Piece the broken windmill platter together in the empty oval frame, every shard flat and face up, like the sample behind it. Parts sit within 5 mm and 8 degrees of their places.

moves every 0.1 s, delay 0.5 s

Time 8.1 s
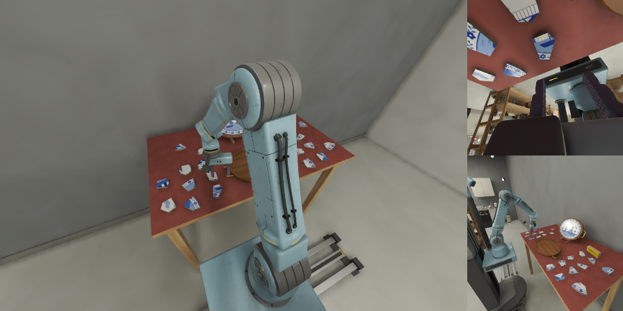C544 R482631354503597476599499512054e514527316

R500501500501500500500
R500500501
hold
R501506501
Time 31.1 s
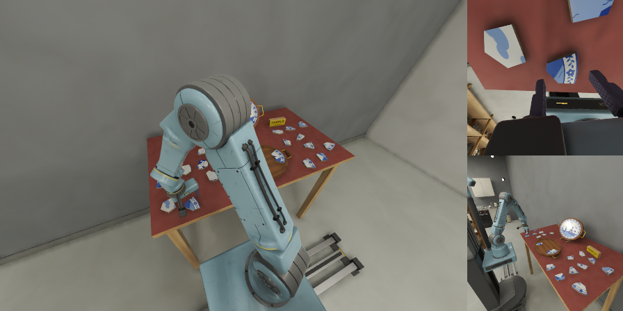C544 R451647332501600501578499563063e493531310

hold
hold
R500499500
R500495500
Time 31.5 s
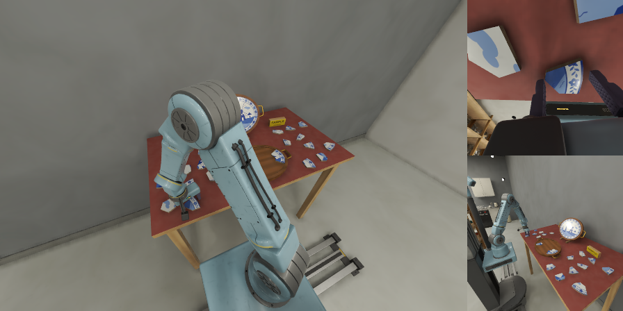C544 R451653332501600500578499563063e489534312

R502489501
R511487507500504500500
R523487515500509500500
R538488523500514500500
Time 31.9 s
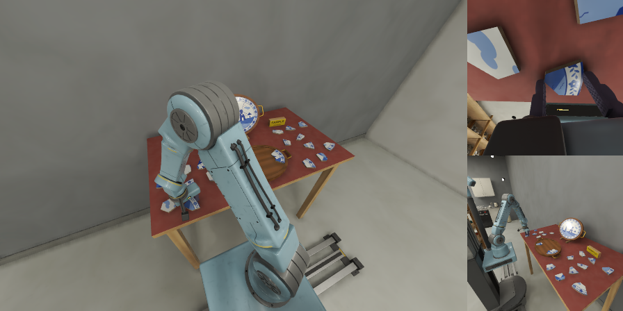C544 R451654332501600500578499563054e489534313

R548488529500518500500
R552490532500519500500
R553493533500519500500
R553495532500520500500
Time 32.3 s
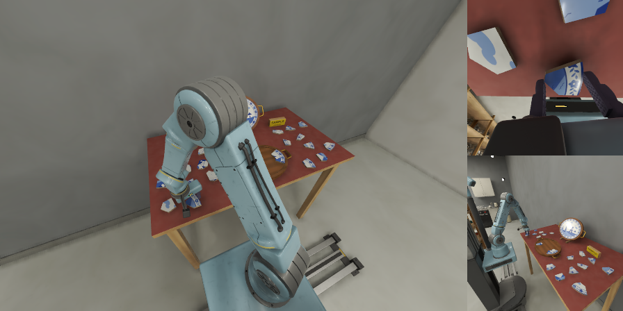C544 R455649335501600500581499559054e493532312

R553496532500519500500
R554497533500519499500
R554498533500520499500
R554499533500520500500e523504515
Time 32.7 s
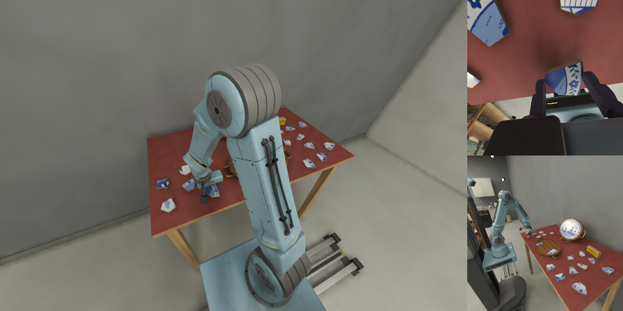C544 R476645347501600500593499535054e505527312

R553499532500519500500
R555500533500519500500
R553501533500519499500
R553502532500519499500
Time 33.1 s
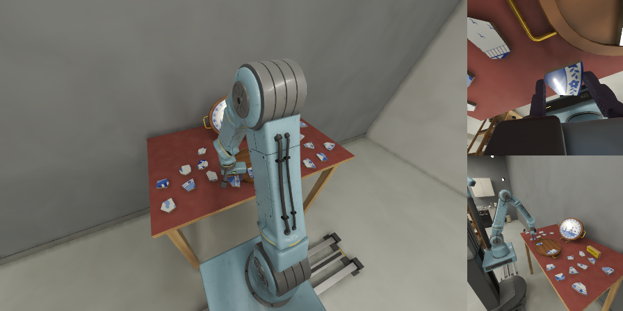C544 R500643361501600499600499506054e515526316

R553503532501520500500
R552504531501519500500
R547505528500517500500
R536505522500513500500
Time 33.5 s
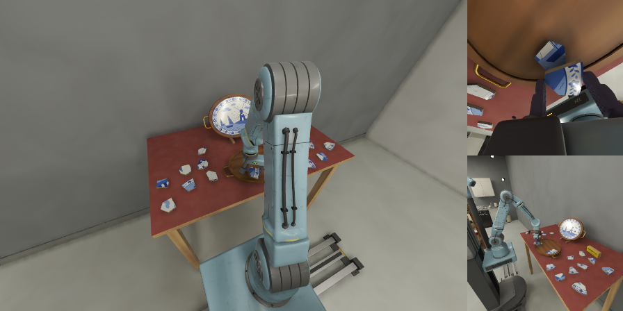C544 R523643375500600499597499477054e525528323

R525503515500509499500
R512501508500505499500
hold
R500500500
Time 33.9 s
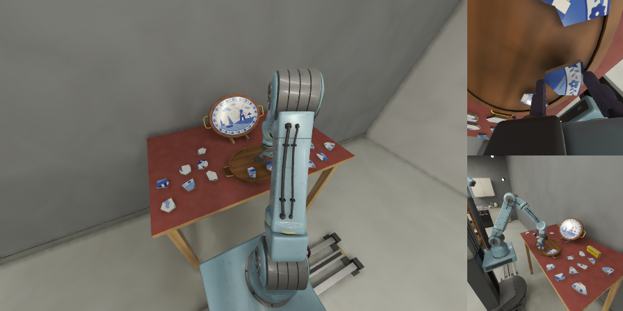C544 R546644389500600499586499450054e533534332

hold
hold
R500502499
R500505498501500500500
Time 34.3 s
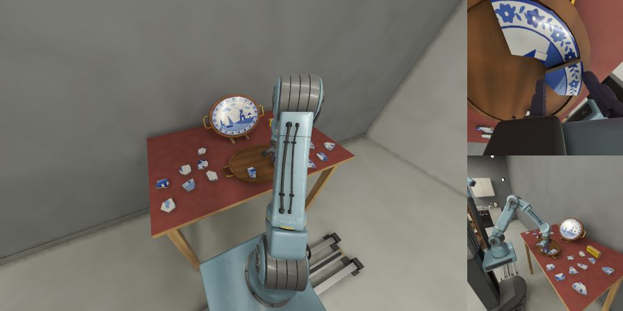C544 R556646394501600499580499440054e537538338

R500507499
R500506500
R500506500
R501505499
R501503499
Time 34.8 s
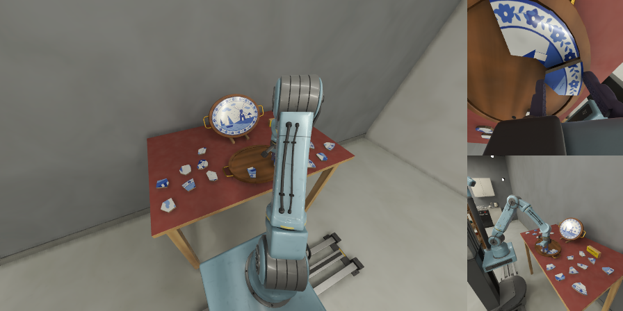C544 R556646394501600499580499440054e538538339

hold
hold
R500500500500500500504
hold
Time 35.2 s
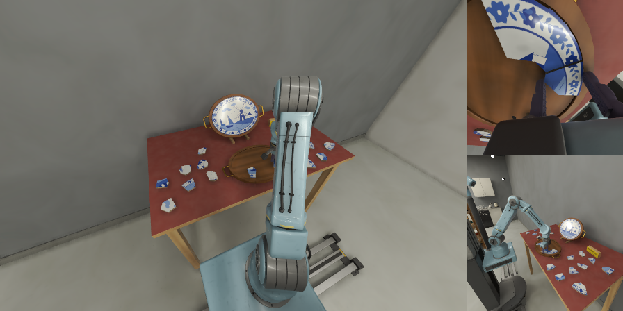C544 R556649394501600500580499440054e538539340

hold
hold
hold
R500496500
R497491500500499500500
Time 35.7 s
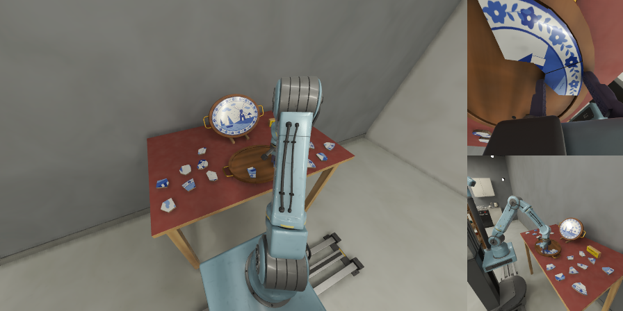C544 R556649393501600500580499440054e538539340

R485490497500493500500
R471491492500486500500
R455491487500478500500
R443492484500472500500
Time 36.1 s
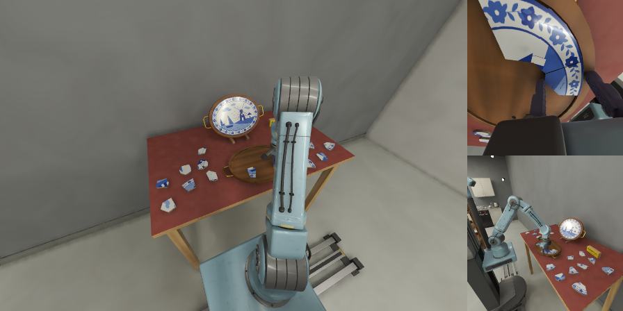C544 R556649393501600500580499440058e538539340

R438495484500470500500
R438496483499470500500
R439497483499470500500
R438498483500469500500
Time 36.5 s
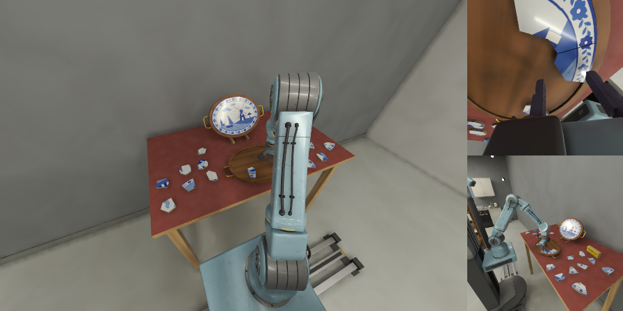C544 R547645391501600500588499453058e535537337

R437499482500469500500
R438499482500470500500
R438500483500470501500
R437501483500470501500
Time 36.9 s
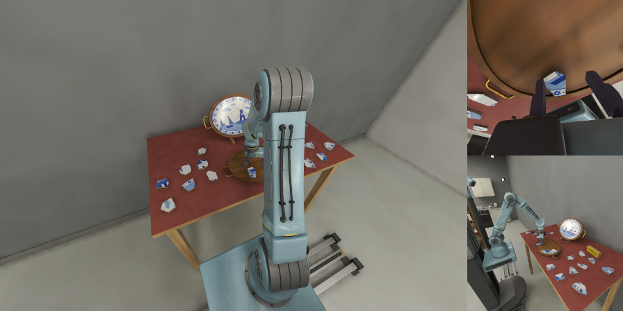C544 R520643384501600499600499497058e526532330

R438501483500470500500
R439501483500470500500
R439502483500470500500
R437502482500470500500
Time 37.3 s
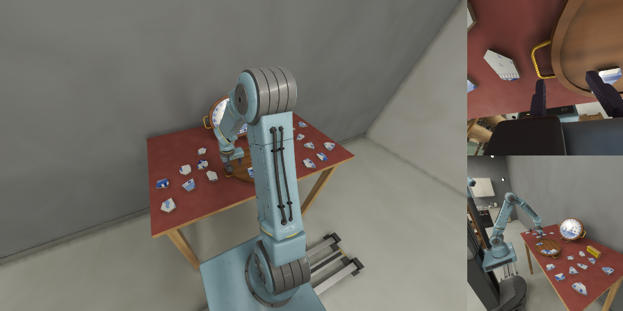C544 R492642377501600500590499543058e517532327

R437503482499470501500
R438503483499469501500e473519510
R441504484500471500500e472520508
R446504485501474500500
